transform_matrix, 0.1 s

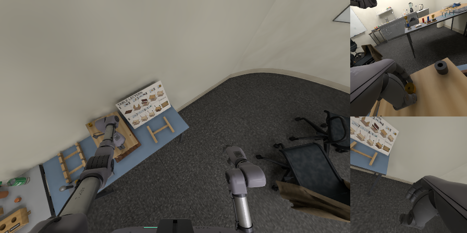R 272 -305 354, -6 -12 -99, 99 8 -7, 40, tips 15 19 124, 23 74 125, 5 74 125, -11 40 66, -27 38 59. L 357 419 186, -16 20 -97, 61 79 6, 25, tips 16 -27 124, 22 -67 125, 5 -66 125, -12 -43 56, -28 -40 51. Base. Head 0 67. Camera 218 0 1074, 39 0 -92, 0 -100 0
right matrix: -0.086 0.994 -0.063 0.272 0.990 0.078 -0.120 -0.305 -0.114 -0.073 -0.991 0.354; gripper: 0.040; thumb: 0.015 0.019 0.124; index: 0.023 0.074 0.125; middle: 0.005 0.074 0.125; ring: -0.011 0.040 0.066; little: -0.027 0.038 0.059
left matrix: -0.773 0.612 -0.164 0.357 0.582 0.788 0.198 0.419 0.251 0.058 -0.966 0.186; gripper: 0.025; thumb: 0.016 -0.027 0.124; index: 0.022 -0.067 0.125; middle: 0.005 -0.066 0.125; ring: -0.012 -0.043 0.056; little: -0.028 -0.040 0.051
base: 0.000 0.000 0.000
head: 0.000 1.169

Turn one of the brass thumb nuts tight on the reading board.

right matrix: -0.086 0.994 -0.063 0.272 0.990 0.078 -0.120 -0.305 -0.115 -0.073 -0.991 0.354
left matrix: -0.883 0.440 -0.165 0.357 0.407 0.891 0.200 0.419 0.235 0.109 -0.966 0.184; gripper: 0.030; thumb: 0.017 -0.023 0.124; index: 0.023 -0.071 0.125; middle: 0.005 -0.071 0.125; ring: -0.012 -0.043 0.057; little: -0.027 -0.040 0.052
head: 0.002 1.169
